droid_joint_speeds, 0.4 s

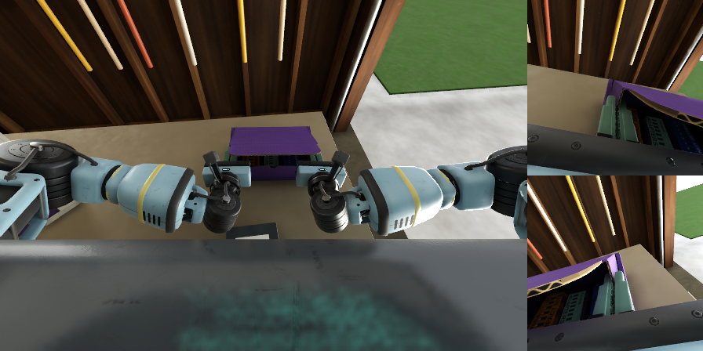R joints 85 35 -113 121 -20 -90 113, 503 -139 962, 98 -1 -21, -2 -100 -4, 2. L joints 85 26 -113 116 -17 -95 111, 503 88 963, 98 1 -20, 1 -100 2, 2. Torso joints 489. Base. Head 0 56. Camera 123 0 1400, 56 0 -83, 0 -100 0

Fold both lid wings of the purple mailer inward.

[0.03, 0.28, 0.26, 0.51, 0.46, 0.00, -0.27, 0.85, 0.10, 0.27, 0.16, 0.48, 0.44, 0.03, -0.11, 0.85, -0.001, 0.000, 0.000, 0.000, 0.00, 0.00]
